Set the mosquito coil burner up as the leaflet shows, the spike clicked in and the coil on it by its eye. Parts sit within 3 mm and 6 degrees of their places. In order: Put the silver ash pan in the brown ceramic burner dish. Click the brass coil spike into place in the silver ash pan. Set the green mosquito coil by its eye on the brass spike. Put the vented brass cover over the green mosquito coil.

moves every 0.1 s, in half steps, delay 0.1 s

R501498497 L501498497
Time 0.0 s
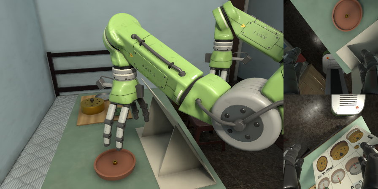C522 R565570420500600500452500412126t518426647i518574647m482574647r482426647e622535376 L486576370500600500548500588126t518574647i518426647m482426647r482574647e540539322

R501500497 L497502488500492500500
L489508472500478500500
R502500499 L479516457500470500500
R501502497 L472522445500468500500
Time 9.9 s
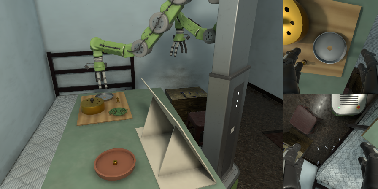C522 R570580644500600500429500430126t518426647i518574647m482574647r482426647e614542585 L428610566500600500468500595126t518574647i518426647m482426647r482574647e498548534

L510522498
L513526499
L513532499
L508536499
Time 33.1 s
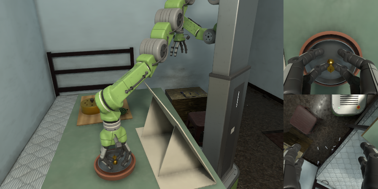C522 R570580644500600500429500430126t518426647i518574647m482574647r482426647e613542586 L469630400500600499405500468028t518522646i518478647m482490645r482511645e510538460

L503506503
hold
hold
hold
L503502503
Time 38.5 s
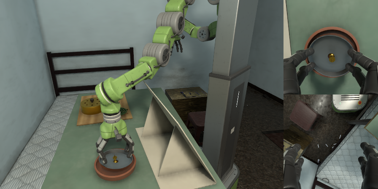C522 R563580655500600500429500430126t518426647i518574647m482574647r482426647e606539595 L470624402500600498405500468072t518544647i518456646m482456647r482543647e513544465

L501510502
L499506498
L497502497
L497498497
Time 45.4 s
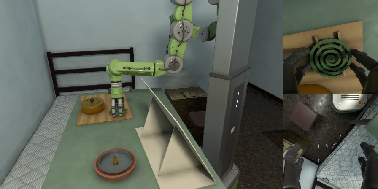C522 R563580655500600500429500430126t518426647i518574647m482574647r482426647e606539595 L461632510500600500499500400088t518552647i518448647m482448647r482553647e538566512

Lt500499500i500505500m500505500r500495500
Lt500503500i500505500m500499500r500495500
Lt500498500m500504500
Lt500495500i500507500m500508500r500492500
Lt500495500i500507500
hold
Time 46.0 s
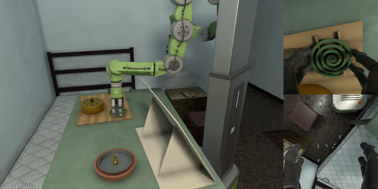C522 R563580655500600500429500430126t518426647i518574647m482574647r482426647e606539595 L461632510500600500499500400085t518552647i518451646m482450646r482550646e538566512

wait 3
L502492499
L502486499
L499476496500502500500
L494466491500508500500
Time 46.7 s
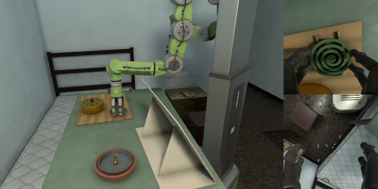C522 R563580655500600500429500430126t518426647i518574647m482574647r482426647e606539595 L461631510500600500499500400085t518552647i518451646m482451646r482550646e538566512

L482466477500520500500
L467472461500530500500
L456480449500534500500
L450486440500536500500
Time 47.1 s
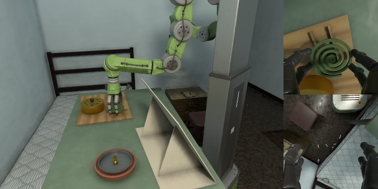C522 R563580655500600500429500430126t518426647i518574647m482574647r482426647e606539595 L458625507500600500488500401085t518552647i518451646m482451646r482550646e534565511

L449490436500536500500
L450492434498534501500
L454494432498534501500
L458492433500536500500
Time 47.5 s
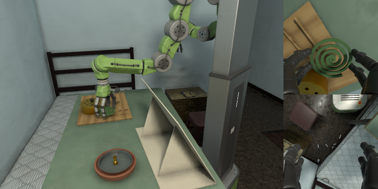C522 R563580655500600500429500430126t518426647i518574647m482574647r482426647e606539595 L445622492500600501459501409085t518552647i518451646m482451646r482550646e521562507

L463492429498536501500
L469492426499536503500
L474492424499534503500
L480492422498534501500
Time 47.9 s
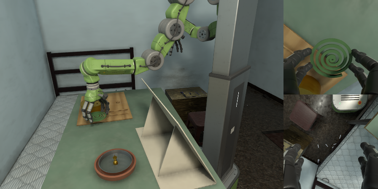C522 R563580655500600500429500430126t518426647i518574647m482574647r482426647e606539595 L436622476500600501435501424085t518552647i518451646m482451646r482550646e509557500

L488492421498536501500
L494492421501536502500
L500492418499534503500
L506492418498534501500
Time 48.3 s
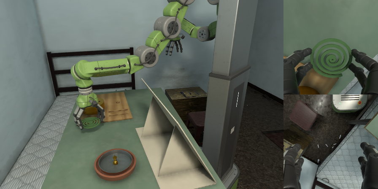C522 R563580655500600500429500430126t518426647i518574647m482574647r482426647e606539595 L433621458500600501417501444085t518552647i518451646m482451646r482550646e502550491

L516492421498536501500
L521492423498536501500
L528492424498534501500
L535490426500534500500
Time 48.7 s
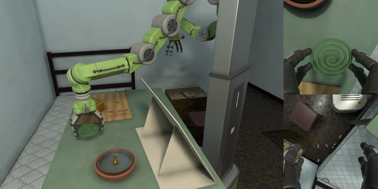C522 R563580655500600500429500430126t518426647i518574647m482574647r482426647e606539595 L435620442500600501406501465085t518552647i518451646m482451646r482550646e499545481

L543492429500536500500
L549492433498536501500
L552492436498536501500
L555492439500534500500
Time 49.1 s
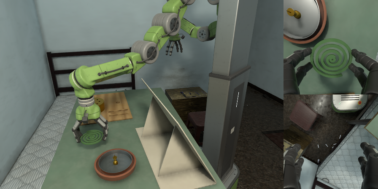C522 R563580655500600500429500430126t518426647i518574647m482574647r482426647e606539595 L442618426500600501400501492085t518552647i518451646m482451646r482550646e502542474

L561494443500534500500
L563494447498536501500
L563494453498536501500
L560496457500534500500
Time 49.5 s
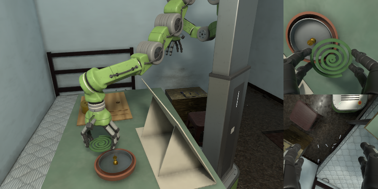C522 R563580655500600500429500430126t518426647i518574647m482574647r482426647e606539595 L457617412500600500402500522085t518552647i518451646m482451646r482550646e507543468

L551506465500534500500
L539512474499534498500
L523518487499522498500
L509518496500510500500
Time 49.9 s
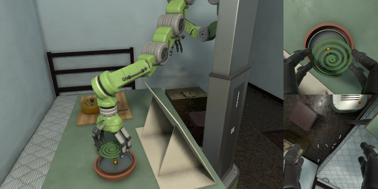C522 R563580655500600500429500430126t518426647i518574647m482574647r482426647e606539595 L466618404500600501410500544085t518552647i518451646m482451646r482550646e512543465

L502510499
hold
hold
hold
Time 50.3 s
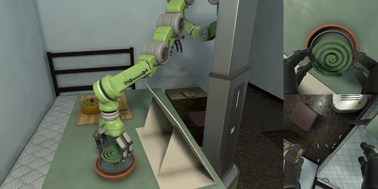C522 R563580655500600500429500430126t518426647i518574647m482574647r482426647e606539595 L468621403500600500414500551085t518552647i518451646m482451646r482550646e512542464

hold
hold
L501498504
hold
L503498501
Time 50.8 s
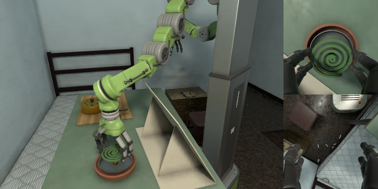C522 R563580655500600500429500430126t518426647i518574647m482574647r482426647e606539595 L468621403500600500414500551085t518552647i518451646m482451646r482550646e512542464

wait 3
L503502501
L504506500
L504508500
L502506499
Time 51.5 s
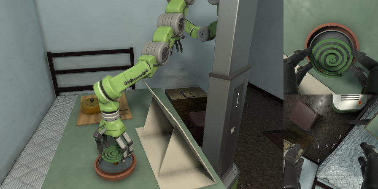C522 R563580655500600500429500430126t518426647i518574647m482574647r482426647e606539595 L468622403500600500414500551085t518552647i518451646m482451646r482550646e512543464

L502504499
L503504501
L503506501
L503506501
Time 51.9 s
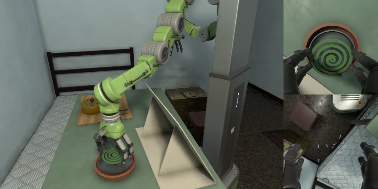C522 R563580655500600500429500430126t518426647i518574647m482574647r482426647e606539595 L469623403500600500414500551085t518552647i518451646m482451646r482550646e512542464

L502506499
L502506499
L503506501
L503506501
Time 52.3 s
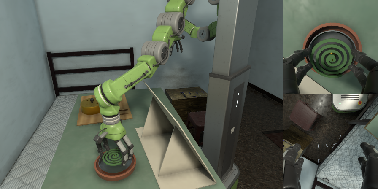C522 R563580655500600500429500430126t518426647i518574647m482574647r482426647e606539595 L469625403500600501414500551085t518552647i518451646m482451646r482550646e512542463

hold
hold
L503498501t500498500i500505500m500505500r500494500
L501496502t500499500i500502500m500502500r500498500
L500490500t500501500i500499500m500499500r500501500
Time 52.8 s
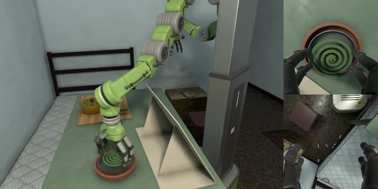C522 R563580655500600500429500430126t518426647i518574647m482574647r482426647e606539595 L469626403500600500414500551085t518552647i518451646m482451646r482550646e512542463

L499484498t500501500i500498500m500498500r500501500
L494472502t500502500i500498500m500498500r500502500
L485460510500502500500t500503500i500497500m500498500r500503500
L469462532500506500500t500506500i500493500m500494500r500506500
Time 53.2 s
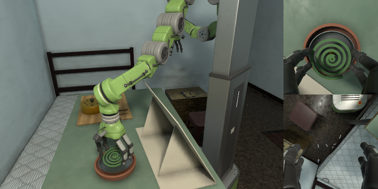C522 R563580655500600500429500430126t518426647i518574647m482574647r482426647e606539595 L468623403500600500414500551088t518553647i518450646m482448646r482551646e512542464

L454472553500508500500t500504500m500495500
L444480570500508500500t500502500m500496500e482518537
L437484579500506500500m500499500e479516540
L437488585502506499500e479512539
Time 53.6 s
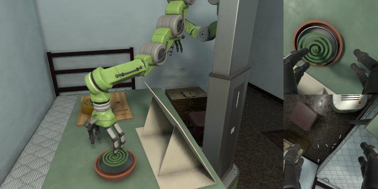C522 R563580655500600500429500430126t518426647i518574647m482574647r482426647e606539595 L458616413500600500417500555099t518558647i518443646m482442646r482557646e509545471

L442490586502508499500e478508537
L444490587500508500500e481508538
L447488588501506502500e481506540
L450488591503506501500e482504537
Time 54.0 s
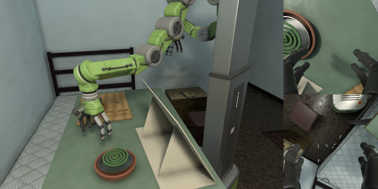C522 R563580655501600500429500430126t518426647i518574647m482574647r482426647e606540595 L446614430501600500419501559099t518558647i518443646m482442646r482557646e505548480

L453490592503508501500e482504537
L457490592500508500500e485504538
L460488594500506500500e485502538
L463488596503506501500e487500537
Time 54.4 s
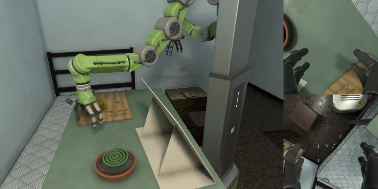C522 R563580655500600500429500430126t518426647i518574647m482574647r482426647e606540595 L433612453501600499423501564099t518558647i518443646m482442646r482557646e501549489

L466488598503508501500e487500537
L470488598500508500500e487500537
L473488599500508500500e488500539
L476488602503506501500
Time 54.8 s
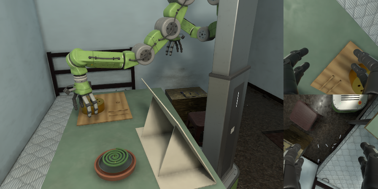C522 R563580655500600500429500430126t518426647i518574647m482574647r482426647e606540595 L426610471501600500426501568099t518558647i518443646m482442646r482557646e498549497

L478488601503506501500
L482488602500508500500
L487488602500508500500
L490490599503506501500
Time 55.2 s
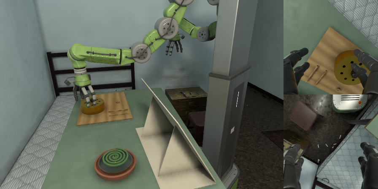C522 R563580655501600500429500430126t518426647i518574647m482574647r482426647e606540595 L420608494501600499430501571099t518558647i518443646m482442646r482557646e496548506

L491492592503506501500
L494498578500508500500
L498506561500508500500
L501516536
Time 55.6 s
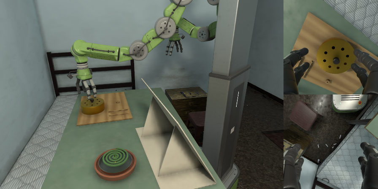C522 R563580655500600500429500430126t518426647i518574647m482574647r482426647e606540595 L417607517501600499434501576099t518558647i518443646m482442646r482557646e494547514

L501520514503502501500
L501512502
hold
hold
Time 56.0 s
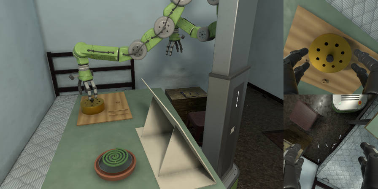C522 R563580655500600500429500430126t518426647i518574647m482574647r482426647e607540595 L416611522501600500436501577099t518558647i518443646m482442646r482557646e493547516

hold
hold
hold
L506506500t500494500i500506500m500506500r500494500
L508514499t500488500i500512500m500512500r500488500
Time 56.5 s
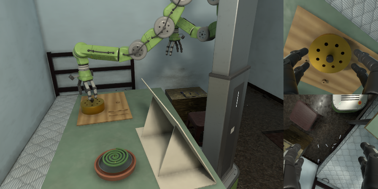C522 R563580655500600500429500430126t518426647i518574647m482574647r482426647e607540595 L416611522500600500436500577099t518557647i518443646m482442646r482557646e493547516

L506524500t500488500i500513500m500513500r500487500
L504528500t500492500i500513500m500513500r500487500
L504528500t500496500i500513500m500512500r500488500
L502524499499500503500t500497500i500512500m500512500r500488500
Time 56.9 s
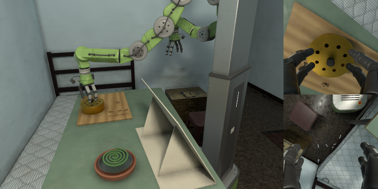C522 R563580655500600500429500430126t518426647i518574647m482574647r482426647e607540595 L417617522501600500436500577072t518545647i518457646m482457646r482543646e494548516

L502516499t500495500i500512500m500512500r500488500
L503508501t500493500i500511500m500512500r500489500
L502502499t500489500i500505500m500505500r500495500
L504500499t500488500i500505500m500505500r500495500
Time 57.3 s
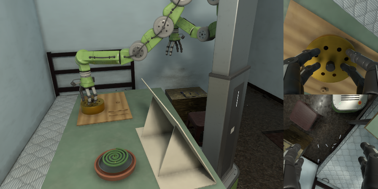C522 R563580655500600500429500430126t518426647i518574647m482574647r482426647e607540595 L417620522500600499436500577052t518539647i518471646m482470646r482529646e494548516

Lt500492500i500501500m500501500r500499500
Lt500495499i500512498m500512498r500488498
Lt500498500i500501500m500502500r500499500
Lt500498500m500506502r500494502
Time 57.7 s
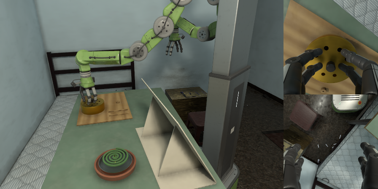C522 R563580655500600500429500430126t518426647i518574647m482574647r482426647e607540595 L417620522500600500436500577039t518529647i518474646m482474646r482526646e494549516

Lm500514495r500486495
Lm500514496r500486496
Lm500514495r500486495
Lm500513494r500487494
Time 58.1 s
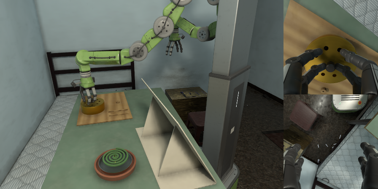C522 R563580655500600500429500430126t518426647i518574647m482574647r482426647e607540595 L417620522500600499436500577037t518527647i518474646m482484644r482516645e494549516

hold
hold
Lm500513495r500487495
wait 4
L503494501
hold
hold
hold
L504486499
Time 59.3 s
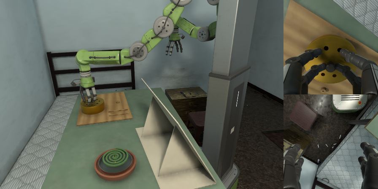C522 R563580655500600500429500430126t518426647i518574647m482574647r482426647e607540595 L417620522500600499436500577037t518527647i518474646m482484644r482516645e494549516

L503476497
L504466488500496500500
L507458474500492500500
L507462448500488500500
